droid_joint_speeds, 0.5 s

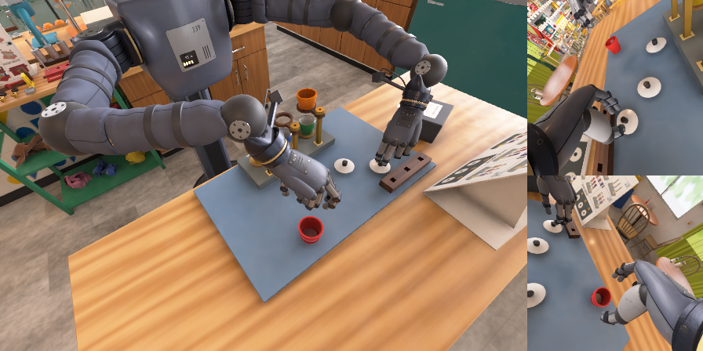R joints 90 26 -87 76 77 -58 21, 668 -60 161, -1 0 -100, 84 54 -1, 71, tips 15 4 124, 24 90 126, 6 90 126, -10 40 66, -22 39 59. L joints 84 36 -95 51 126 -63 -67, 669 244 66, 0 0 -100, -34 94 0, 28, tips 15 -25 124, 24 -68 125, 6 -68 125, -10 -40 66, -21 -39 59. Torso joints 698. Base. Camera 860 -269 589, -54 32 -78, 61 78 -10

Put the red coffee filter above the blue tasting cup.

[-0.17, -0.09, -0.09, -0.24, -0.08, 0.21, -0.04, 0.26, 0.000, 0.000, 0.000, 0.000, 0.000, 0.000, 0.000, 0.000, 0.000, 0.000, 0.000, 0.000, 0.000, 0.000, 0.000, -0.01, 0.00, 0.00, 0.00, 0.00, 0.00, 0.00, 0.71, 0.000, 0.000, 0.000, 0.000, 0.000, 0.000, 0.000, 0.000, 0.000, 0.000, 0.000, 0.000, 0.000, 0.000, 0.000, 0.003, 0.000, 0.000, 0.000]
